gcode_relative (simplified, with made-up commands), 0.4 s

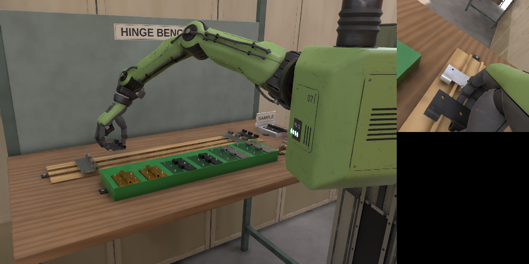R 504 -553 74, -14 0 -99, 93 35 -13, 41, tips 15 19 124, 24 75 125, 7 75 125, -10 43 56. Base. Camera 413 498 431, -18 -94 -29, -98 18 2

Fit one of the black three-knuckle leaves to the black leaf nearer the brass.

G91 G1 X39.1 Y37.0 Z11.5 A-0.5 B-1.4 C-5.2 S26.0
